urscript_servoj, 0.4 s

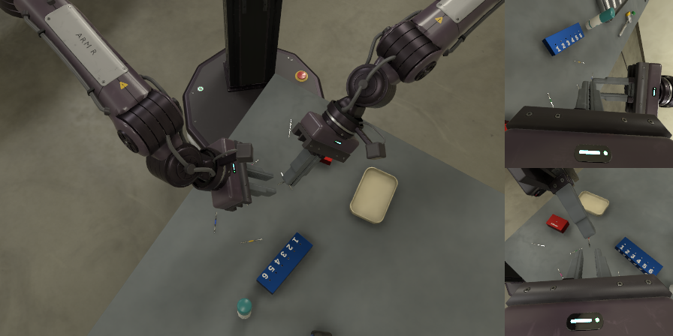R joints 93 42 -106 81 -42 37 -128, 580 -85 110, 1 71 -71, 100 -1 1, 20. L joints 91 36 -103 100 -27 -5 158, 581 -40 127, 41 -65 -64, -4 -72 70, 1. Torso joints 726. Camera 884 -172 933, -38 7 -92, 15 99 2
servoj([1.6312, 0.7314, -1.8497, 1.4139, -0.7370, 0.6381, -2.2276]) # right
rq_move(209) # right
servoj([1.5828, 0.6309, -1.7994, 1.7381, -0.4758, -0.0953, 2.7496]) # left
rq_move(253) # left
set_torso([0.726])

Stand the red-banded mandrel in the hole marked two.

servoj([1.6687, 0.7776, -1.8606, 1.4241, -0.7708, 0.6763, -2.2542]) # right
servoj([1.6658, 0.5211, -1.8645, 1.5343, -0.5429, 0.1418, 2.4375]) # left
rq_move(255) # left
